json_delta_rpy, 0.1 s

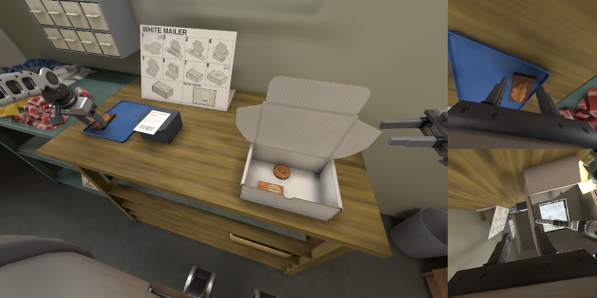R 531 -277 169, -3 97 -26, -100 -3 0, 50. L 463 641 35, 30 5 -95, -18 98 0, 58. Base. Head 17 48. Camera 115 23 454, 64 19 -74, 29 -96 0

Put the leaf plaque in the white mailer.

{"left": {"position": {"x": -0.1, "y": -0.4, "z": -0.9}, "rotation": {"roll": -0.2, "pitch": 0.1, "yaw": 0.1}}}
